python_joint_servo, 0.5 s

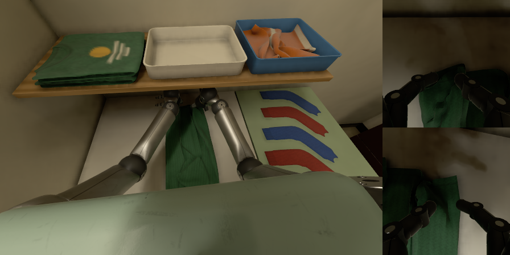R joints 19 3 -15 91 -16 -79 108, 659 -120 822, 49 6 -87, 23 -97 6, 26, tips 0 -23 145, 23 102 129, 0 21 146, -23 102 129. L joints 29 -5 -32 74 26 -73 91, 703 42 818, 54 3 -84, -7 -99 -8, 22, tips 0 21 145, 23 -101 131, 0 -19 146, -23 -102 129. Torso joints 747. Base. Head -6 59. Camera 123 -8 1458, 51 -6 -86, -11 -99 0
right.servo_j([0.333, 0.049, -0.260, 1.593, -0.286, -1.381, 1.887])
right.gripper.move(0.026)
right.move_thumb(0.000, -0.023, 0.145)
right.move_index(0.023, 0.102, 0.129)
right.move_middle(0.000, 0.021, 0.146)
right.move_ring(-0.023, 0.102, 0.129)
left.servo_j([0.504, -0.084, -0.561, 1.292, 0.460, -1.267, 1.584])
left.gripper.move(0.022)
left.move_thumb(0.000, 0.021, 0.145)
left.move_index(0.023, -0.101, 0.131)
left.move_middle(0.000, -0.019, 0.146)
left.move_ring(-0.023, -0.102, 0.129)
torso.move(0.747)
base.move(0.000, 0.000, 0.000)
head.move(-0.110, 1.026)

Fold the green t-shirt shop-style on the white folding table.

right.move_index(0.023, 0.102, 0.130)
left.servo_j([0.447, -0.014, -0.553, 1.472, 0.477, -1.415, 1.540])
left.move_thumb(0.000, 0.020, 0.145)
left.move_index(0.023, -0.103, 0.128)
left.move_middle(0.000, -0.018, 0.147)
